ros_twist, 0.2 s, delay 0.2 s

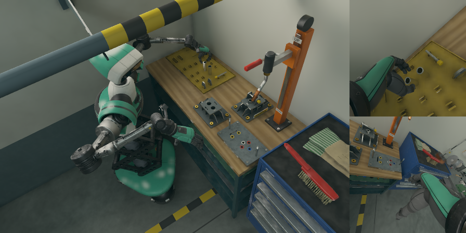R 420 -355 278, 0 0 -100, 100 0 0, 96, tips 15 -12 123, 21 106 124, 4 106 125, -13 107 122, -28 104 102. L 547 457 118, -1 0 -100, -92 -40 1, 40, tips 15 -19 124, 23 -74 125, 6 -74 125, -10 -40 66, -21 -39 60. Base. Camera 503 -985 1217, -12 64 -76, 99 1 -15

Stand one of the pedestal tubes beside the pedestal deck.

right_twist: {linear: {x: 0.000, y: 0.000, z: 0.000}, angular: {x: 0.00, y: 0.00, z: 0.00}}
right_gripper: {position: 0.096}
right_thumb: {thumb_x: 0.000, thumb_y: 0.000, thumb_z: 0.000}
right_index: {index_x: 0.000, index_y: 0.000, index_z: 0.000}
right_middle: {middle_x: 0.000, middle_y: 0.000, middle_z: 0.000}
right_ring: {ring_x: 0.000, ring_y: 0.000, ring_z: 0.000}
right_little: {little_x: 0.000, little_y: 0.000, little_z: 0.000}
left_twist: {linear: {x: 0.000, y: 0.020, z: -0.013}, angular: {x: 0.00, y: -0.03, z: -0.01}}
left_gripper: {position: 0.040}
left_thumb: {thumb_x: 0.000, thumb_y: 0.000, thumb_z: 0.000}
left_index: {index_x: 0.000, index_y: 0.000, index_z: 0.000}
left_middle: {middle_x: 0.000, middle_y: 0.000, middle_z: 0.000}
left_ring: {ring_x: 0.000, ring_y: 0.000, ring_z: 0.000}
left_little: {little_x: 0.000, little_y: 0.000, little_z: 0.000}
cmd_vel: {linear: {x: 0.000, y: 0.000}, angular: {z: 0.00}}
